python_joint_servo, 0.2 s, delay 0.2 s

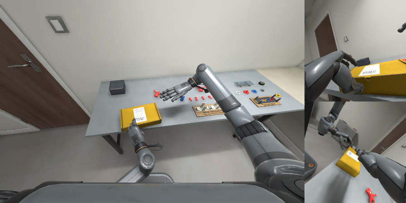R joints 38 38 -22 81 98 -92 -72, 566 -155 134, -6 23 -97, -21 95 23, 28, tips 58 103 74, 33 143 96, 6 153 102, -22 144 97. L joints -17 18 -53 102 -89 -76 123, 414 94 72, 76 13 -64, -48 -56 -67, 39, tips 17 -9 124, 27 -84 125, 6 -44 75, -13 -40 66. Torso joints 674. Base. Head 0 50. Camera 127 -1 645, 64 0 -77, 0 -100 0
right.servo_j([0.659, 0.669, -0.379, 1.419, 1.709, -1.600, -1.260])
right.gripper.move(0.028)
right.move_thumb(0.058, 0.103, 0.074)
right.move_index(0.033, 0.143, 0.096)
right.move_middle(0.006, 0.153, 0.102)
right.move_ring(-0.022, 0.144, 0.097)
left.servo_j([-0.303, 0.313, -0.933, 1.783, -1.560, -1.331, 2.146])
left.gripper.move(0.039)
left.move_thumb(0.017, -0.009, 0.124)
left.move_index(0.027, -0.084, 0.125)
left.move_middle(0.006, -0.044, 0.075)
left.move_ring(-0.013, -0.040, 0.066)
torso.move(0.674)
base.move(0.000, 0.000, 0.000)
head.move(0.002, 0.874)

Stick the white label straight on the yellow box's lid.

right.servo_j([0.699, 0.687, -0.364, 1.361, 1.725, -1.650, -1.285])
right.move_thumb(0.059, 0.103, 0.074)
right.move_index(0.033, 0.142, 0.097)
left.servo_j([-0.238, 0.283, -0.891, 1.704, -1.518, -1.290, 2.160])
left.move_index(0.027, -0.084, 0.126)
left.move_middle(0.006, -0.044, 0.074)
base.move(0.000, 0.000, 0.001)
